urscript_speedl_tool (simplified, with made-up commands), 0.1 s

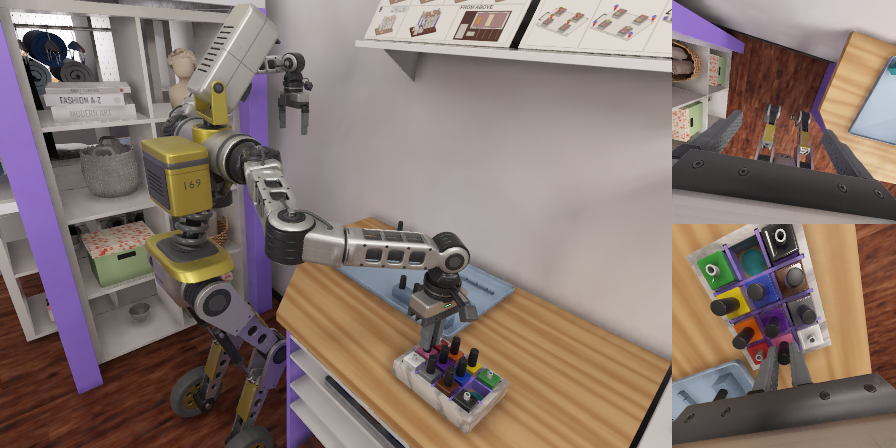R 222 553 621, -1 100 0, -84 0 -55, 16. L -133 294 1365, 0 100 0, 69 0 -72, 110. Base. Camera 628, 2 43 90, 100 -5 0

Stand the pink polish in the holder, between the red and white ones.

right: speedl(in_tool([0.000, 0.000, 0.000, 0.00, 0.00, 0.00]), a=5)
right: rq_move(255)
left: speedl(in_tool([0.000, 0.000, 0.000, 0.00, 0.00, 0.00]), a=5)
left: rq_move(0)
set_base([0.000, 0.000, 0.00])
